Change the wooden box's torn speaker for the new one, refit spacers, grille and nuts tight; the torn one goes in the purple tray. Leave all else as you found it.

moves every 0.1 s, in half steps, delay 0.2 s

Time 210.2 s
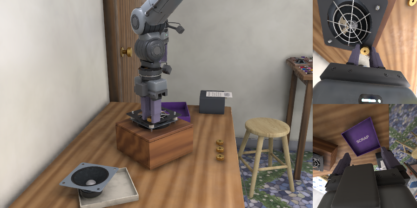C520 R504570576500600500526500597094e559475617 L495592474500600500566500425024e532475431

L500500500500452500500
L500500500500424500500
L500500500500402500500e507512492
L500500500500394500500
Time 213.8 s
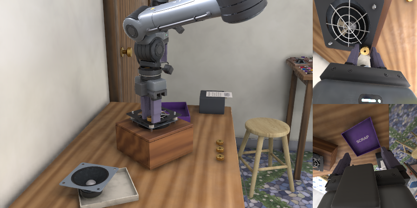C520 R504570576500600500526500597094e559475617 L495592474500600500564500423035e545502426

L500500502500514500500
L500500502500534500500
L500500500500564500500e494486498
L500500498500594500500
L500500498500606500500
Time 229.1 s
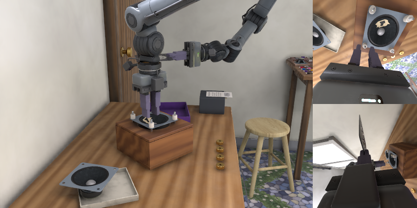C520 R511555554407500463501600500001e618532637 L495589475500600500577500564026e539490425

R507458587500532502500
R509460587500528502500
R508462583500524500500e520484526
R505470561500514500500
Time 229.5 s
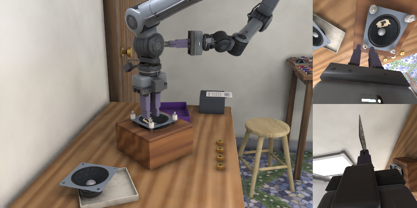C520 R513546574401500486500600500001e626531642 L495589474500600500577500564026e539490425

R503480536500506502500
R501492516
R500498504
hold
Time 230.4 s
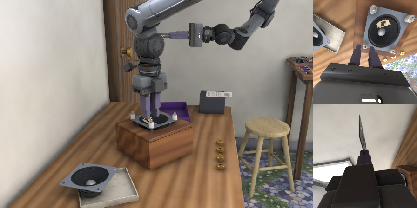C520 R514542584400500493500600500001e628528646 L495591474500600500577500564026e539491425

L500524500
L500518500500500500474
L500510500
hold
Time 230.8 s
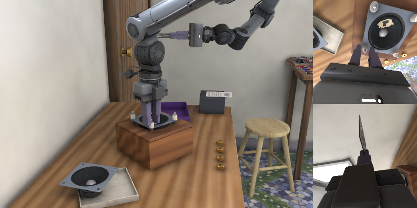C520 R514542584400500493500600500001e628528646 L495596474500600500577500564026e539493426

hold
L500500500
hold
hold
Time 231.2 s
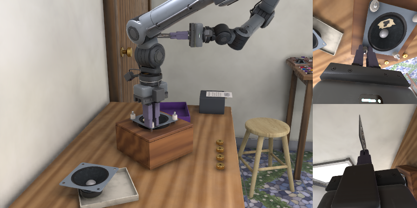C520 R514542583400500493500600500001e628528646 L495597474500600500577500564014e539494427

L500490500
L500478500
L498462500
L498454496
L498468472
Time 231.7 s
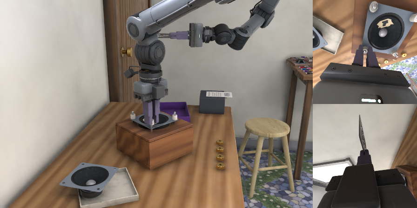C520 R514542583400500493500600500001e628528646 L495592474500600500577500564014e540491425

L496494450
L496528452
L496554470
L499552486
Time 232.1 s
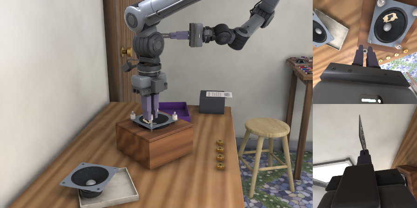C520 R514542583400500493500600500001e628528646 L494590466500600500577500564014e542490421

L500536496
L500522500
L500516500500500500512
L500508500
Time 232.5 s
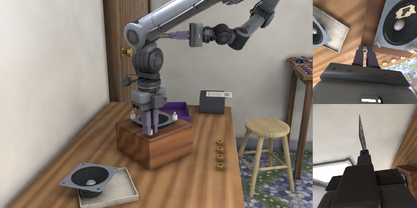C520 R514542583400500493500600500001e628528646 L494599464500600500577500564014e542493422

L500504500
hold
hold
hold
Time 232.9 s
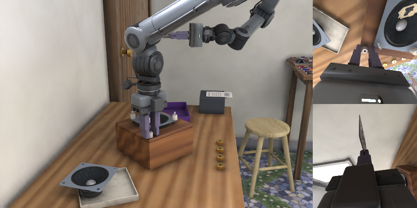C520 R514542583400500493500600500001e628528646 L494601464500600500577500564026e542494423

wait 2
L498492500
L498480500
L500464500
L498452504
L484452529e483478513
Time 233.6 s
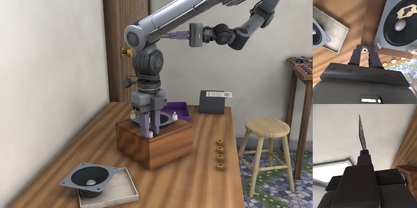C520 R514542584400500493500600500001e628528646 L494597464500600500577500564026e542492421

L469460560
L460478581
L457494587
L457500585
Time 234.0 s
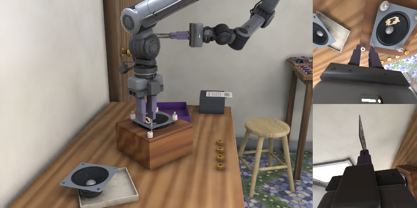C520 R514542583400500493500600500001e628528646 L490588473500600500577500564026e536489429

L460502577
L472506554
L486510529
L495508512
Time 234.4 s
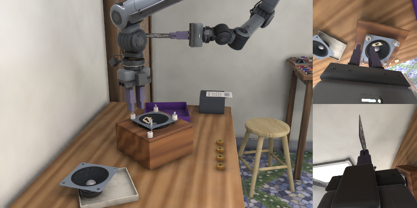C520 R514542584400500493500600500001e628528646 L481588491500600500577500564026e530491446

hold
hold
hold
L500508500
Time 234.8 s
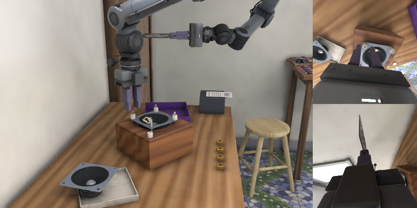C520 R514542583400500493500600500001e628528646 L479589493500600500577500564026e529492448

L500516498
L500522500
L500526500
L500524500
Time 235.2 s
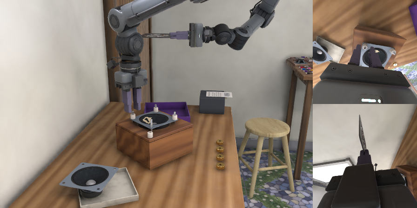C520 R514542583400500493500600500001e628528646 L480592493500600500577500564026e529493449

L500518498500500500474
L500510500
L500504502
hold
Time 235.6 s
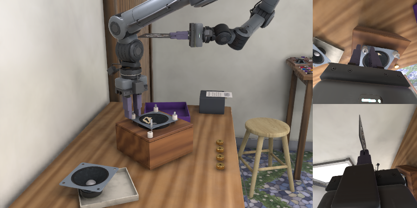C520 R514542583400500493500600500001e628528646 L480596493500600500577500564026e530495451

hold
hold
hold
hold
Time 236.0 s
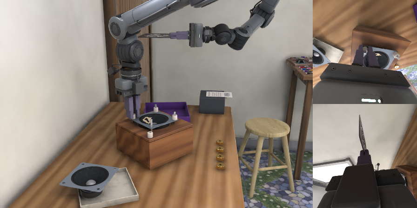C520 R514542583400500493500600500001e628528646 L480597493500600500577500564014e530495451

hold
L500490500
L500478500
L498462500
L494456500
L472468502
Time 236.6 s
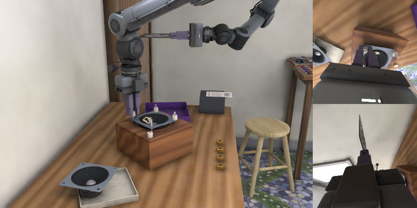C520 R514542583400500493500600500001e628528646 L480592493500600500577500564014e529493449

L450492504
L453526506
L468552504
L486552501
